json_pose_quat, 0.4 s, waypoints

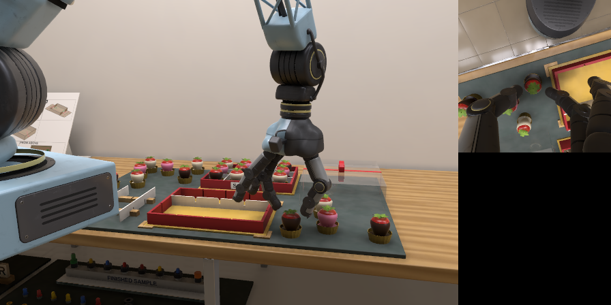R 519 -231 79, -1 4 -100, 0 100 4, 43, tips 0 -35 176, 30 107 170, 0 31 178, -30 107 170. Camera -206 -567 353, 81 54 -21, 55 -83 -2
{"arm": {"position": [0.519, -0.231, 0.079], "rotation": [0.004, 0.002, -1.000, -0.020], "gripper": 0.043, "thumb": [0.000, -0.035, 0.176], "index": [0.030, 0.107, 0.170], "middle": [0.000, 0.031, 0.178], "ring": [-0.030, 0.107, 0.170]}}

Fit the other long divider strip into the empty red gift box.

{"arm": {"position": [0.569, -0.184, 0.111], "rotation": [0.005, 0.054, -0.997, -0.054], "gripper": 0.047, "thumb": [0.000, -0.036, 0.176], "index": [0.030, 0.124, 0.158], "middle": [0.000, 0.034, 0.178], "ring": [-0.030, 0.124, 0.158]}}
